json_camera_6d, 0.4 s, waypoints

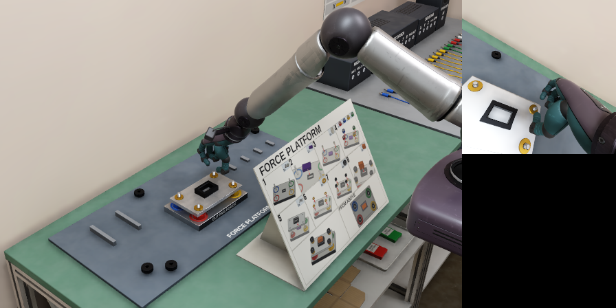R -47 43 1595, -3 87 48, -66 -38 65, 18, tips 17 24 106, 17 71 108, 7 44 74, -10 40 64, -22 39 58. Base. Camera 951, 1 -85 -53
{"arm": {"position": [-0.047, 0.043, 1.595], "rotation": [-0.753, 0.296, -0.588, -0.657, -0.384, 0.648], "gripper": 0.018, "thumb": [0.017, 0.024, 0.106], "index": [0.017, 0.071, 0.108], "middle": [0.007, 0.044, 0.074], "ring": [-0.010, 0.040, 0.064], "little": [-0.022, 0.039, 0.058]}, "base": [0.000, 0.000, 0.000]}

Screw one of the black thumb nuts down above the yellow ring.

{"arm": {"position": [-0.045, 0.013, 1.576], "rotation": [-0.753, 0.297, -0.587, -0.658, -0.382, 0.649], "gripper": 0.019, "thumb": [0.017, 0.024, 0.106], "index": [0.017, 0.071, 0.108], "middle": [0.007, 0.044, 0.074], "ring": [-0.010, 0.040, 0.066], "little": [-0.021, 0.039, 0.060]}, "base": [0.000, 0.000, 0.000]}
